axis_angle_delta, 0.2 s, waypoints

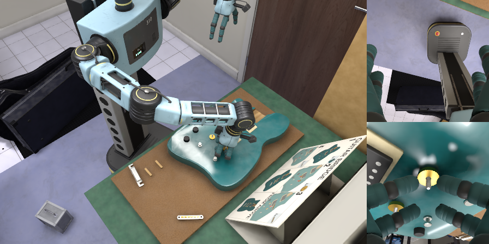R 544 -141 64, -23 -9 -97, 36 -93 0, 16, tips 19 -16 109, 19 16 109, -19 16 109, -19 -16 109. L 350 217 300, 0 0 -100, 0 -100 0, 112, tips 19 66 131, 19 -66 131, -19 -66 131, -19 66 131. Base. Camera 765 -709 1016, -34 50 -80, 85 53 -3

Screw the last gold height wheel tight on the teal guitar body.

right position: 0.9 -1.0 0.0; rotation: -0.01 0.00 1.00 38.5; gripper: 1.6; thumb: 0.0 0.0 0.0; index: 0.0 0.1 0.0; middle: 0.0 -0.1 0.0; ring: 0.0 0.0 0.0
left position: 0.0 0.0 0.0; rotation: -0.99 -0.10 0.00 0.1
base: 0.0 0.0 0.0
